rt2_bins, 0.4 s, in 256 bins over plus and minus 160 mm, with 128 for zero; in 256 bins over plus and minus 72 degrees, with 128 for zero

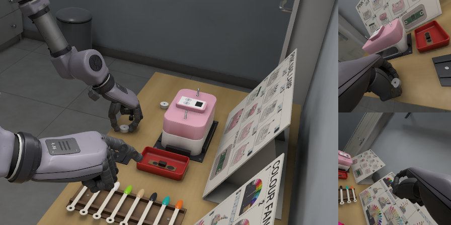R 329 -200 293, 35 33 -88, 64 60 48, 0, tips 32 78 95, 26 110 122, 5 41 64, -11 37 59, -27 36 54. L 152 332 16, 0 0 -100, -86 -51 0, 25, tips 15 -27 124, 22 -66 126, 5 -67 125, -11 -40 66, -27 -38 59. Base. Camera 539 -686 759, -21 82 -53, 95 30 10

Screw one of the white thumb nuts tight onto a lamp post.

0 128 128 128 128 128 128 255 128 128 128 128 128 128 128 128 128 128 128 128 128 128 128 128 128 128 128 128 128 244 130 112 123 128 136 125 128 135 125 128 128 125 128 128 126 128 128 128
